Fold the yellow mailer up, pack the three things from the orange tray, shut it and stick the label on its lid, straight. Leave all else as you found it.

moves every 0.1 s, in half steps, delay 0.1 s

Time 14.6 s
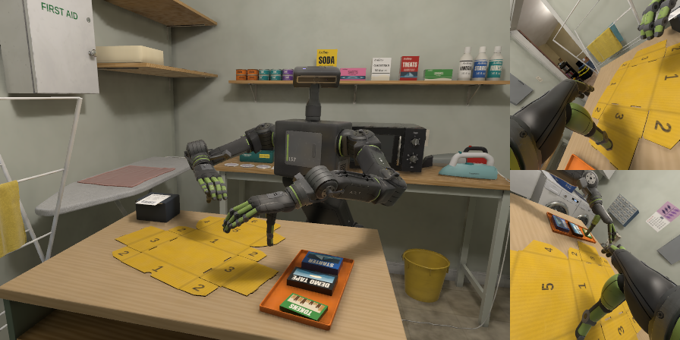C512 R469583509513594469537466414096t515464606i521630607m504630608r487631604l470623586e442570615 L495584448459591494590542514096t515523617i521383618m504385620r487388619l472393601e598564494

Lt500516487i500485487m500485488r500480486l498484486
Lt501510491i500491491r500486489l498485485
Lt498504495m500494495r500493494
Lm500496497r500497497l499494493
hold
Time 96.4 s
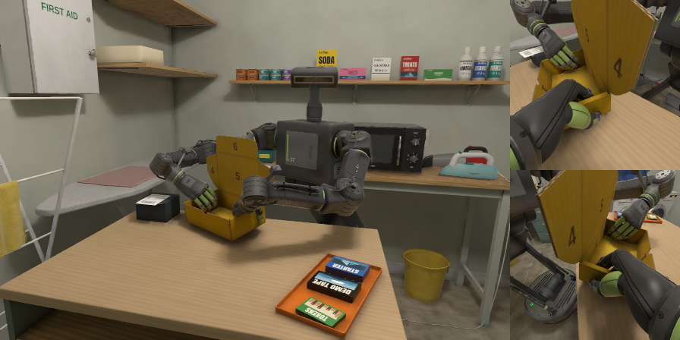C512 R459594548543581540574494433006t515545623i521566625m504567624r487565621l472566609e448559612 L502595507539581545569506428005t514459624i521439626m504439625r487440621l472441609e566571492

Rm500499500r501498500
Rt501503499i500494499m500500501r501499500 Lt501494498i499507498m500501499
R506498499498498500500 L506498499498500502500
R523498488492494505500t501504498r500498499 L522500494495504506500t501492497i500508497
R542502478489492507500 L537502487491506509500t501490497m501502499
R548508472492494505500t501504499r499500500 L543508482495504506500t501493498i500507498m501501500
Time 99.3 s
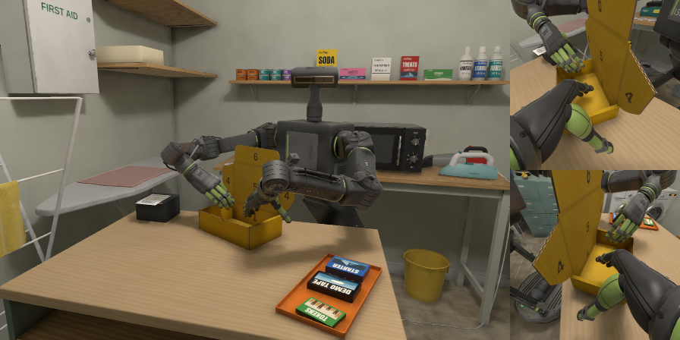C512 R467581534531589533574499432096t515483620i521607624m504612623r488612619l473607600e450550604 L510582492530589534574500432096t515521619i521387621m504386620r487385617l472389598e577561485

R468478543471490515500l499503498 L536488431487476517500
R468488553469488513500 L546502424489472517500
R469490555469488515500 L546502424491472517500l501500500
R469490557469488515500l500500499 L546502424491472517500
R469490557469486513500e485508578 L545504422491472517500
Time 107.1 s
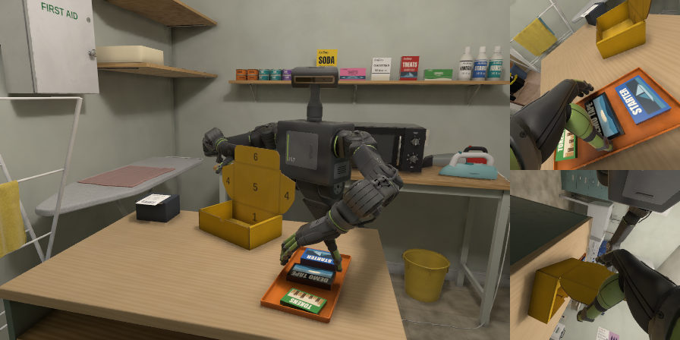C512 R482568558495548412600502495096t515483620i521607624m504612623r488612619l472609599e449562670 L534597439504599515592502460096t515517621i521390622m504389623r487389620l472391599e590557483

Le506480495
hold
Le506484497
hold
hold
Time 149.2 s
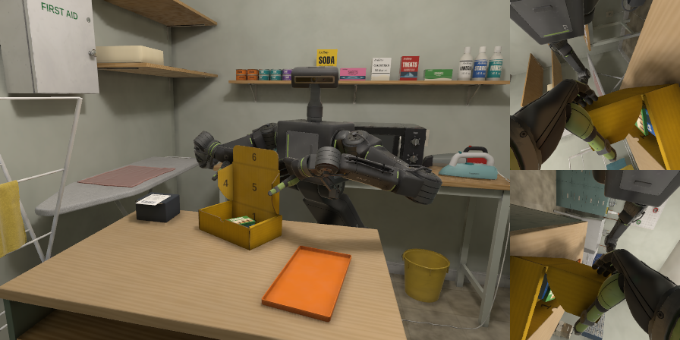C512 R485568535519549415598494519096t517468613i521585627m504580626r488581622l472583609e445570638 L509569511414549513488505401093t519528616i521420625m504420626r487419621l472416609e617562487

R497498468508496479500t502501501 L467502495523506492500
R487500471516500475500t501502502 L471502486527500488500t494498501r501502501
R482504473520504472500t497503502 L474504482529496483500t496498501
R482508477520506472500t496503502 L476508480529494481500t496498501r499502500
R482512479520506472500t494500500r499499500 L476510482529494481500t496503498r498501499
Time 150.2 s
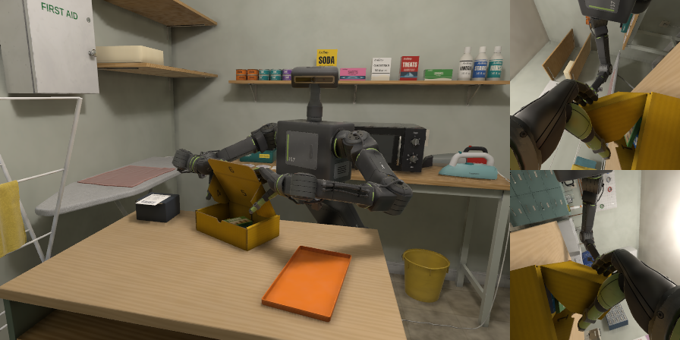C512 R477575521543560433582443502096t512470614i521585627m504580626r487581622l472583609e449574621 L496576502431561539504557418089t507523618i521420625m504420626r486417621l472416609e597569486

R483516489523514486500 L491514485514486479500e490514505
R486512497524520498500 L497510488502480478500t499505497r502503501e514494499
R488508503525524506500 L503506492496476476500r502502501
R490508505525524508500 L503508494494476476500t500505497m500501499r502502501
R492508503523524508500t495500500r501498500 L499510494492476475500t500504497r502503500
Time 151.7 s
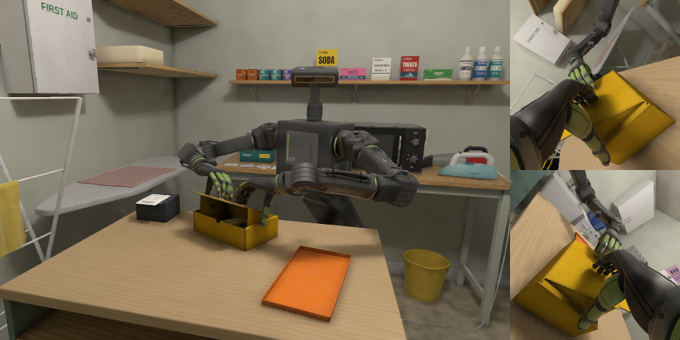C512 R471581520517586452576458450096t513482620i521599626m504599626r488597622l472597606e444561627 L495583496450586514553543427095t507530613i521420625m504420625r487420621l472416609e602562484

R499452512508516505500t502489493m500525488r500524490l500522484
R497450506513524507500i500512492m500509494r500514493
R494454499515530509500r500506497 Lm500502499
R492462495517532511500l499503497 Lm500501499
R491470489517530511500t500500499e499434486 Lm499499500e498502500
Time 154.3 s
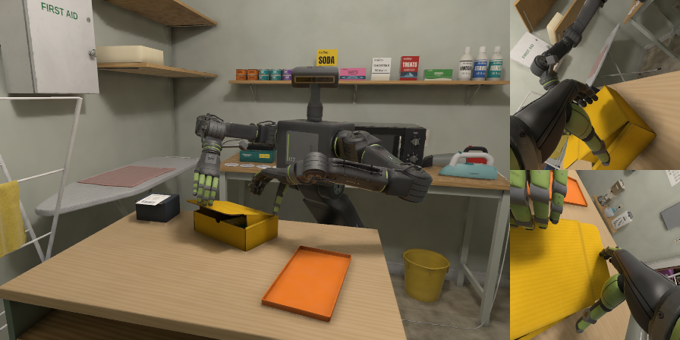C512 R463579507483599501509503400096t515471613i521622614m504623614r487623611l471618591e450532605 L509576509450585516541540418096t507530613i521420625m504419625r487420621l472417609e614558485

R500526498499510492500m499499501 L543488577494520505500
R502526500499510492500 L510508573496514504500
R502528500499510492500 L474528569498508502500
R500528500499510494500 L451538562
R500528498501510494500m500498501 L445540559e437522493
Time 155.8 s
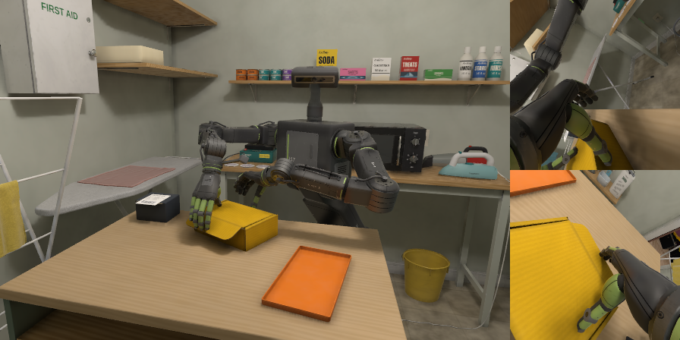C512 R467593505503599515480515403096t513473614i521621614m504621615r487623611l471618591e454537597 L492589543449584519529537412093t510527616i521420625m504419625r487420621l472417609e589567485

Rt502506503i500496502m500498500 Lt497500499
R503510506506502499500t502504502i499497501m500499500 Lt506480509i500479500m500477500r500475500l500481495
R507512511510506497500t501502501i499498501m500501500 Lt507488505i500465494m500463494r500467496l499471487
R512514517514508497500t501500500i499499501 Lt506498500i500465490m500469493r500469492
R512516519516510497500t502498499i499499501 Lt501510494i500480491r500482492l501487491
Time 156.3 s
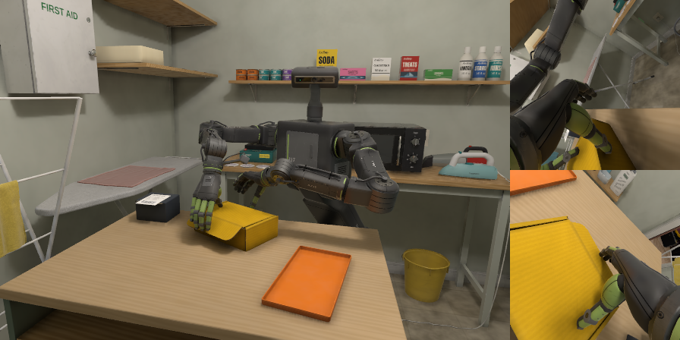C512 R468593506505598518477519404096t513475615i522622613m504622615r487623611l471618591e455537596 L492589542449584519529538412096t516514622i521394623m504392623r487393620l472396602e589567485

R510514517512508499500 Lt496510495i500492495m500493496r500490495
R505510512508504499500i499497502 Lt499506496
R499502506t501499499 Ll499496497
R492494499508498497500 Lt501501499
R487486491508496497500m500501500 Ll499496497
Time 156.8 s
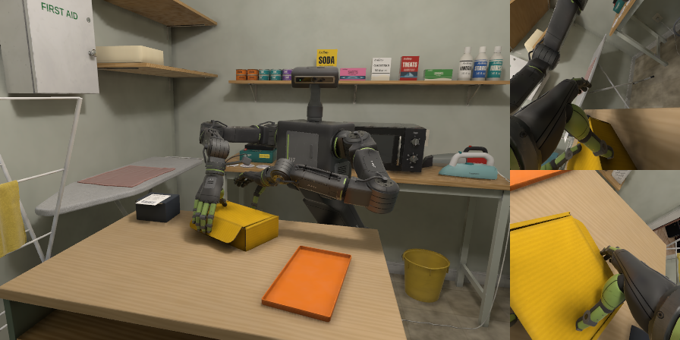C512 R469594508507597524474525407096t515473614i521625612m504622615r487623611l471618591e456537594 L492589542449584519529538412096t515526615i521381616m504381617r487380613l473388597e589567485

R485482489508496497500t501498499i500497502 Ll499496497
R483478487508496499500
R485480489504496500500
R494488495
hold
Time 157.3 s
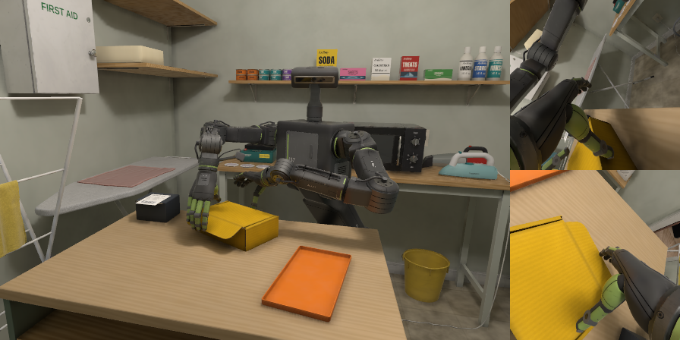C512 R465590504507596529477530407096t515471613i521622614m504623615r487623611l471618591e460536590 L492589542449584519529538412096t515525615i521381616m504381617r487380613l472385594e589567485

Ri499499500
R505504508498502500500
R520524524494504503500 L502498502
R531536535494506503500
R522526526496504500500i501498501
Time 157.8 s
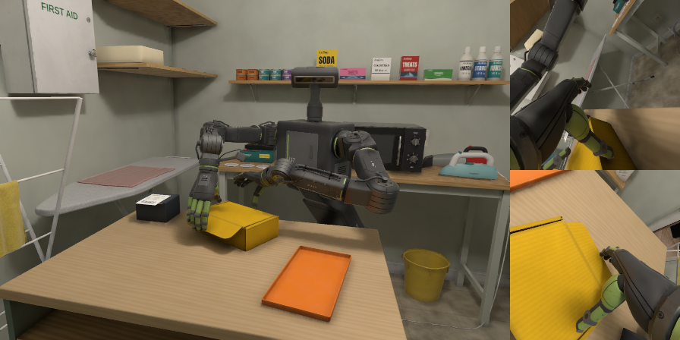C512 R468593507506596526475527407096t515471613i519624612m504623615r487623611l471618591e456537594 L492589542449584519529538412096t516525615i521381616m504381617r487380613l472385594e590567485

R507506509m500499500 L500498500
R496492496504498498500i502495503m500498500
R489484489506496497500i503494503 Lt496501499
R487478487508494497500i502495503 Lt496502499
R485476487i502496503 Lt495503499
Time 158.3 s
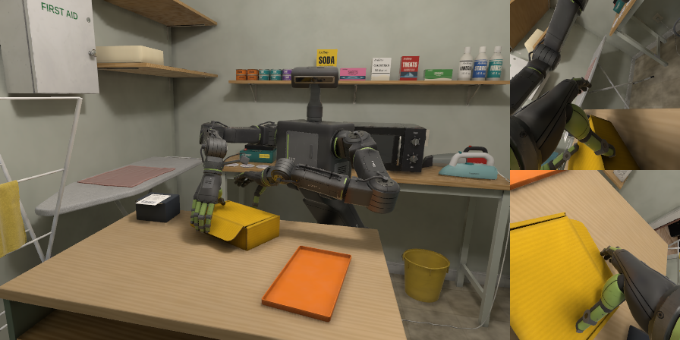C512 R467592506508596527476528407096t515471613i521622613m504623614r487623611l471618591e458537592 L492589542449584519529538412096t517524616i521381616m504381617r487380613l472385594e590567485

R483476485504496500500
R480476482502494500500 Lt495502499
R478474480498492500500 Lt497501499
R476470482494492503500i500501499 L500498504
R479464492488492503500i499502498
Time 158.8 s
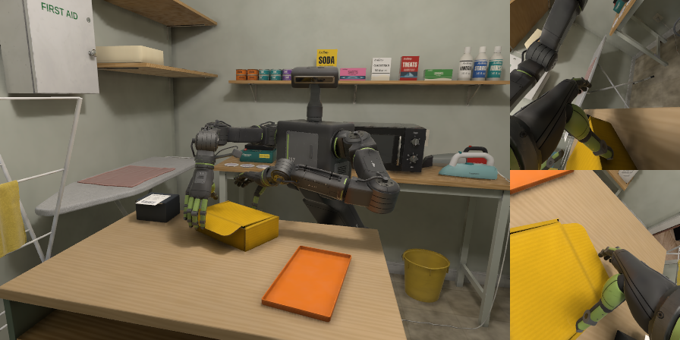C512 R461586501506596528481528406096t515471613i522619615m504622614r487623611l471618591e462536587 L492589542449584519529538412096t514526615i521381616m504381617r487380613l472385594e590567485

R488464497486494503500i499503498 Lt499501499
R494476503i499502499
R498490502498498500500
Lt501500500
Lt502499501
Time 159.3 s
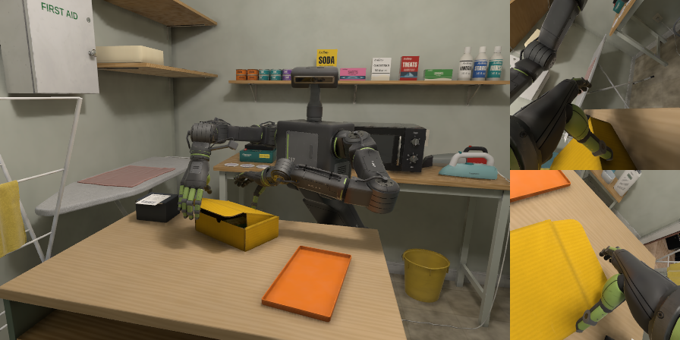C512 R459581500504597522484523404096t515471613i521622613m504622614r487623611l471618591e461534589 L492589542449584519529538412096t513527615i521381616m504381617r487380613l472385594e590567485

R505500508498502500500
R512500519490504503500e475494532
R519502529486504503500e466492543
R519504529494504501500e479496530
R518510523506502497500
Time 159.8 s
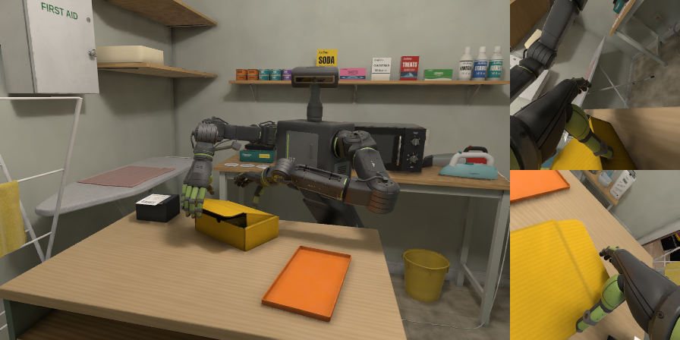C512 R463582504503599516481516403096t515471613i521622613m504622614r487623611l471618591e455533596 L492589542449584519529538412096t515525616i521381616m504381617r487380613l472385594e590567485

R517514517514500497500 L500498500500498500500
R519516514518498496500
R522514518516498497500
R524508524512498497500i502496503 Lt497501499
R525504528i503494504 Lt495502498
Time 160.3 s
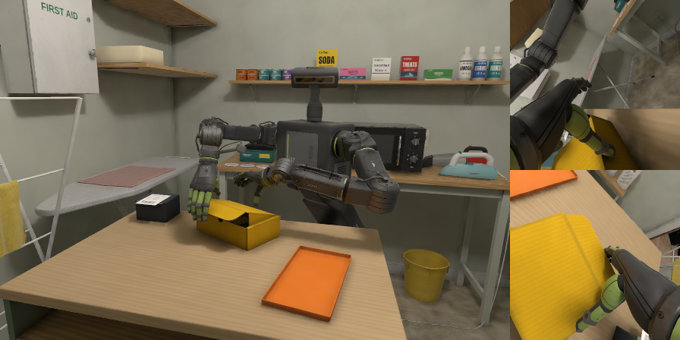C512 R467585507505596527481527406096t515471613i519627610m504622614r487623611l471618591e457533594 L492589542450584519530538412096t520524616i521381616m504381617r487380613l472385594e590567485

R525500530i504492505 L498498500498502502500t492503498
R525496528502498500500i504490506 L498500500t490504498
R524490526504498500500i504490506 Lt489505498
R522486524506498499500i504491505 Lt489505497
R520486520506498497500i503493504 Lt488505497
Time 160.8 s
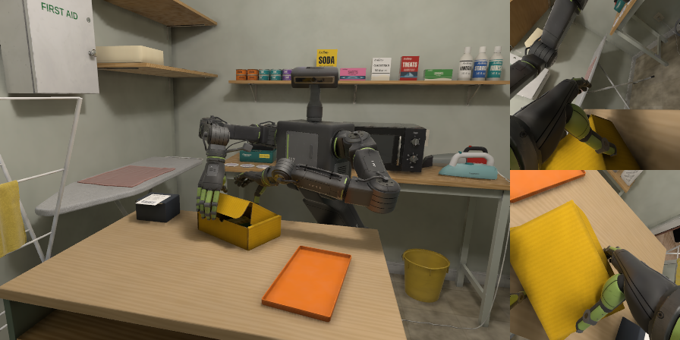C512 R473584514506595530481531407096t515471613i522621614m504622614r487623611l471618591e455532597 L492589543449584519530538412096t519525616i521381616m504381617r487380613l472385594e590567485

R513490513 Lt488504497
R502494502i501496503 Lt489504497
R484492483502500500500i501497502e514494481
R473486468502502500500i500498502
R469478463498504500500i500500501
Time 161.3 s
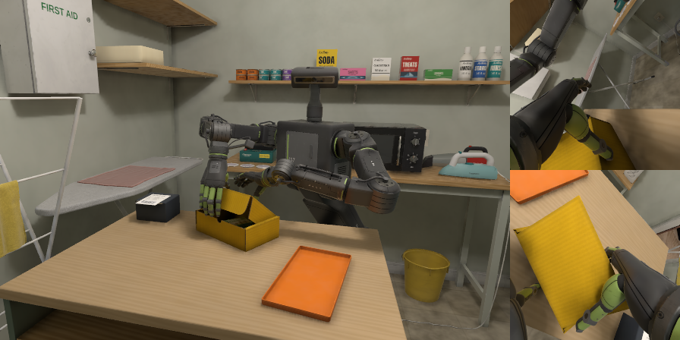C512 R472582513507594532480533408096t515471613i523618616m504622614r487623611l471618591e457530594 L492589542449584519530538412096t512527614i521381616m504381617r487380613l472385594e590567485

R471472466494506503500i500501500 Lt496501499
R473462472490506503500i499501499 Lt498501499
R478460480488506503500i499502498 Lt500501499
R489476491i499503498 Lt501501499
Ri499503498 Lt503500500
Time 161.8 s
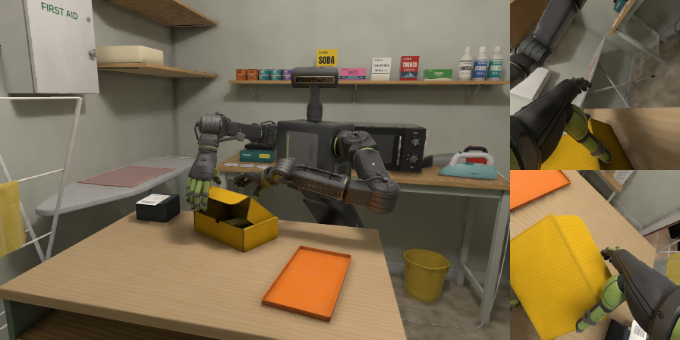C512 R465574504507596526475527407096t515471613i522621615m504622614r487623611l471618591e460528591 L492589542449584519529538412096t509529613i521381616m504381617r487380613l472385594e590567485

R500498502498500500500 Lt505498502
Lt505497502
hold
R502494502t500504503i500491506m500493506r500491506l501492507
R502482498t500512507i500487508m500489508r500488508l501488510
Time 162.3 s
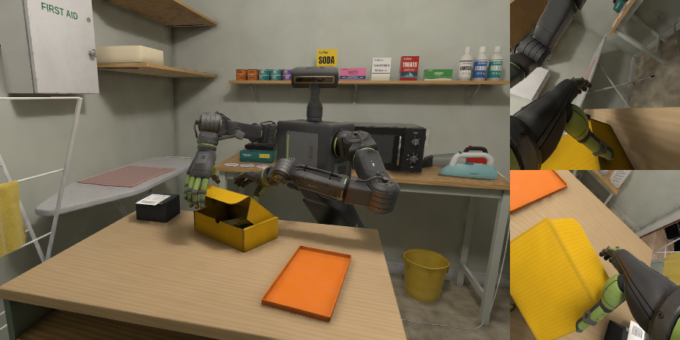C512 R465574504507597525475526407096t515471613i521622614m504622615r487623612l471618592e460528591 L492589542449584519529538412096t515526615i521381616m504381617r487380613l472385594e590567485

R499472494500502500500i500487508m500488508r500488508l500488509
R499468494t500508505i500489507m500487506r500488505l500489507
R499468494502502500500t500504502i500490504m500488503r500488503l500489506
R499468492502502500500t500504502i500490503m500489502r500488501l500493504
R499470494500502500500t500511503i500492501m500488500r500487500
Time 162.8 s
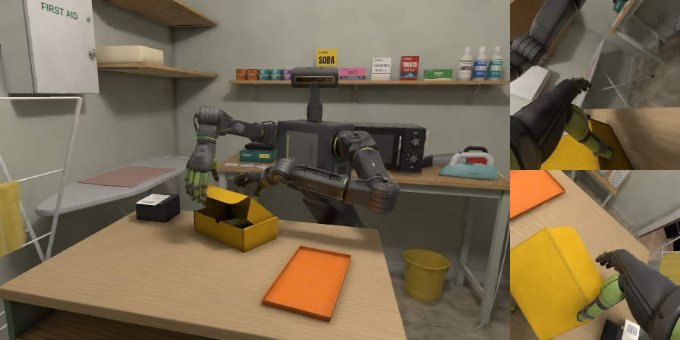C512 R464567502508596526473527407096t515484621i521603624m504603625r487603621l472599605e465525587 L492589542449584519529538412096t515526615i521381616m504381617r487380613l472385594e590567485

R504474500498502500500t500510503i500486500m500487500r500488500l500497501
R508480505496504502500t500509502i500487500m500488500r500494500l501491503
R513490509492502503500t500507501i500494500m500495500r500494500
R515498513490502503500t500509501i500499500m500500501e480494524
R513502515492502503500t500512501i500494500m500498500e482492524
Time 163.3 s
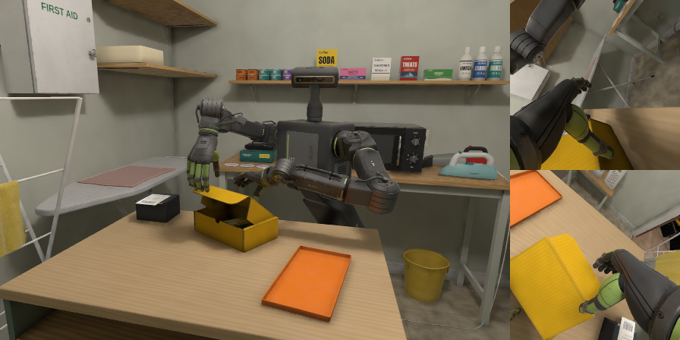C512 R467563502506598521471522407075t515499625i521588625m504588625r488588621l473589609e463522590 L492589542449584519529538412096t515526615i521381616m504381617r487380613l472385594e590567485

R513504513492502503500t500504500i500498500m500498500
R513508509t500502499
R510512505498502500500t500501499
R506516501t500503500
R504518502502502498500t500510500i500495500m500497500
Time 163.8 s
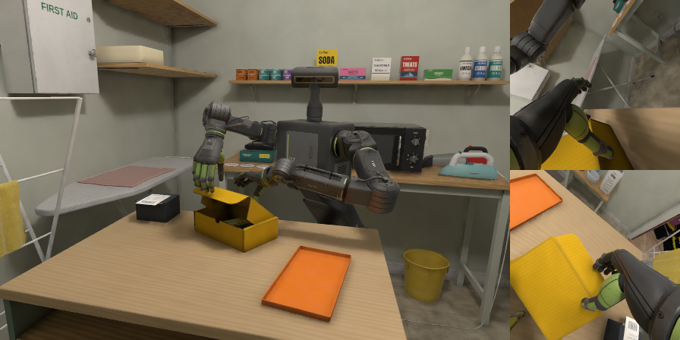C512 R470566503505598517469518407066t515506624i521586625m504587625r488587621l473589609e460523593 L492589542449584519529538412096t515526615i521381616m504381617r487380613l472385594e590567485

R504518502506504497500t500502500i500501500m500499500
R508520503510502497500i500501500
R508522505512502495500m500501500
R509520509512502495500t500498500m500501500
R509520511508502497500
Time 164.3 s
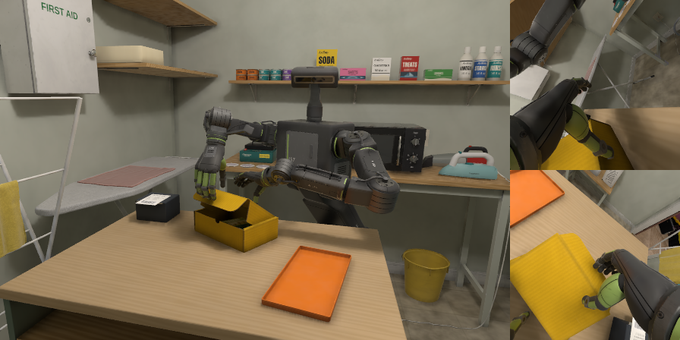C512 R471571503509596525467527409064t515508624i520588625m504586625r488587621l473589609e462525589 L492589542449584519529538412096t515526615i521381616m504381617r487380613l472385594e590567485

R511518511508502497500i501498500
R511518513506502497500
R513518513504504500500i501496501
R513516515504504500500
R514514517i501495501
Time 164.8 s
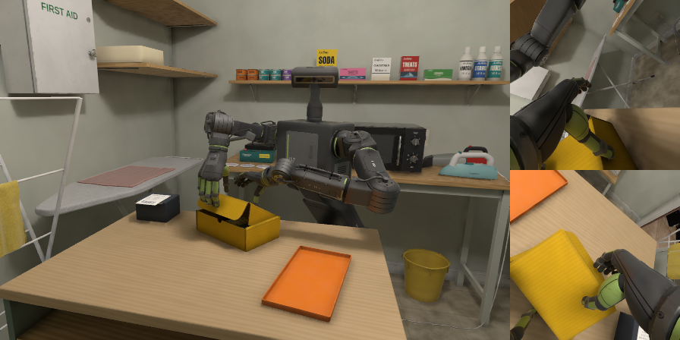C512 R474576506511595529465531412066t515507624i521590625m504586625r488587621l473589609e462527589 L492589542449584519529538412096t517525615i521381616m504381617r487380613l472385594e590567485

R516512519500500500500i501493500
R516508519498500500500i501492500 Lt497501500
Re496496504
Ri501491500 Lt495502500
hold
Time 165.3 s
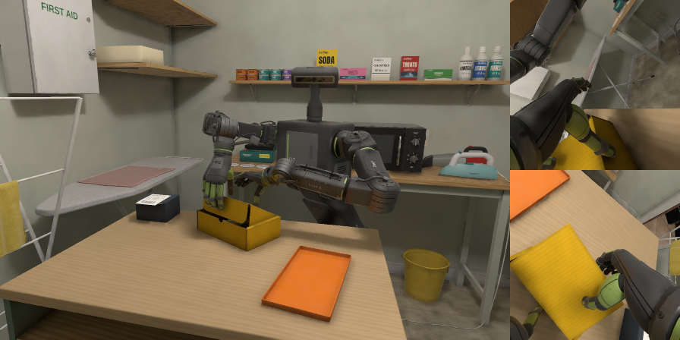C512 R476578508511595528464530412065t515507624i521590625m504586625r488587621l473589609e460527591 L492589542449584519530538412096t518525616i521381616m504381617r487380613l472385594e590567485

Ri500490500 Lt494502499
Lt493502499
R505498506i500490501 Lt492502498
hold
Lt492502498
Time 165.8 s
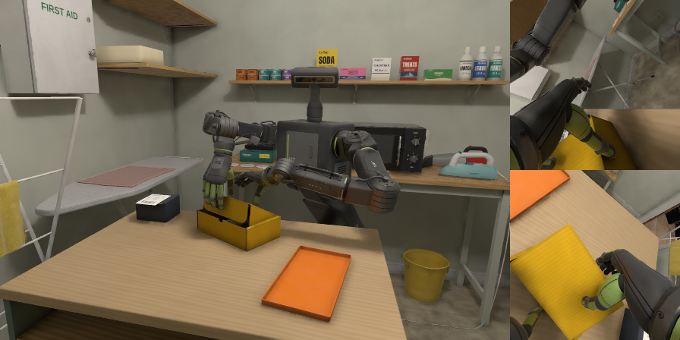C512 R477578508511595528464530412064t515507624i521587625m504586625r488587621l473589609e460527591 L492589542449584519530538412096t517525616i521381616m504381617r487380613l472385594e590567485

Ri500491500 Lt492502498
hold
R505498508 Lt491503498
R509498511 Lt491503498
R511498515i499491499
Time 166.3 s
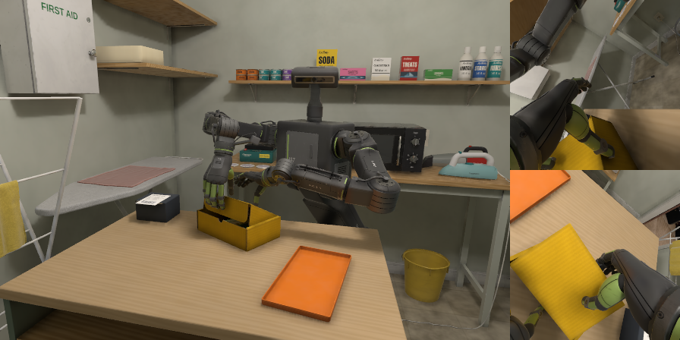C512 R477578509511595528464530412064t515507624i521586626m504586625r488587621l473589609e460526592 L492589542449584519530538412096t517525616i521381616m504381617r487380613l472385594e590567485

R511498515 Lt491503497
R509498513
Ri500493500 Lt491503497
Lt492504497
Ri501494500
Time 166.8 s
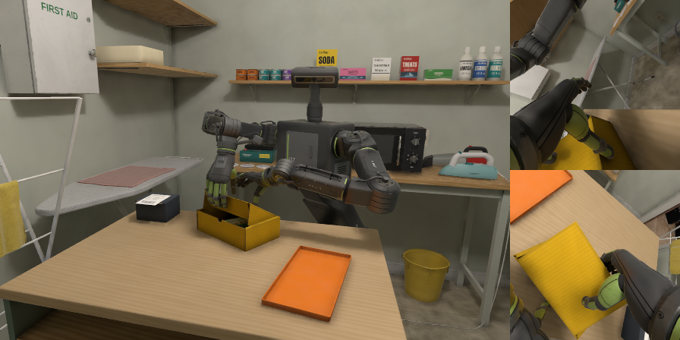C512 R479578511511595528464530412063t515507624i520585625m504586625r488587621l473589609e459526593 L492589543449584519530538413096t515525615i521381616m504381617r487380613l472385594e590567485

Lt492505496
R498506502492500503500i501494500 Lt492506496
R492512499481502508500i501495501 Lt492507495
R488516497475502510500
R488516497475502510500 Lt493506496
R488516495479500508500i501496500 Lt494506496
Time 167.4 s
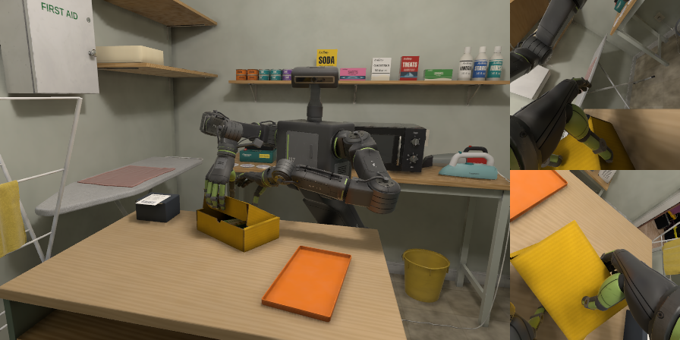C512 R476581509505599512461513409064t515506624i521584626m504586625r488587621l473589609e455528598 L492589542449584519530538413096t512530613i521381616m504381617r487380613l472385594e590567485

R487518491483500508500i500496500
R485520489484500505500t499503500i500497499e491512511 Lt493505496
R485522489484498505500i500498499e493508509 Lt496506495
R485524491485498507500t499509501m500499500r500494500l500494500e491514511 Lt497506495
R487524493483498508500t499516500i500493500m500497500 Lt498506495
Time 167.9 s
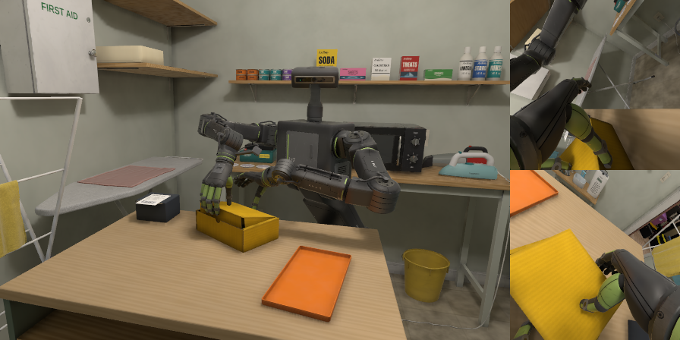C512 R473585505500600501461501408071t517501624i521588625m504586625r488587621l473589609e453530600 L492589542449584519530538412096t510533611i521381616m504381617r487380613l472385594e590567485

R490518497484500505500t499523499i500491500m500495499 Lt497505495
Rt499502500i500502500m500501500r500504500l500503501
R498504500i500505500 Lt497505495
Rt499491500 Lt499504496
Rt499491500l500502499 Lt501504496
